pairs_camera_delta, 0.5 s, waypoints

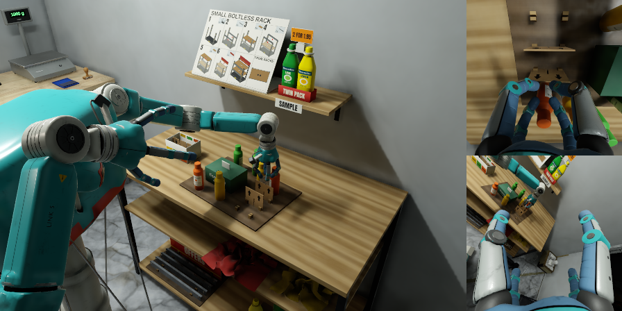R -136 -18 688, 54 1 84, 81 26 -52, 126, tips 0 -73 123, 72 0 123, 0 72 123, -72 0 123. L 126 75 1360, 2 86 51, -100 4 -3, 26, tips 0 20 123, 19 0 123, 0 -20 123, -20 0 123. Base. Camera 905, -1 -85 -52

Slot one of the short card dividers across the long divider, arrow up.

L: position x=+1 y=+39 z=+22 rotation rx=+0.1 ry=+0.7 rz=+0.4 grip=-1 index index_x=+1 index_y=+0 index_z=+0 middle middle_x=+0 middle_y=+0 middle_z=+0 ring ring_x=+0 ring_y=+0 ring_z=+0 | base forward=+0 left=+0 turn_left=+0.0
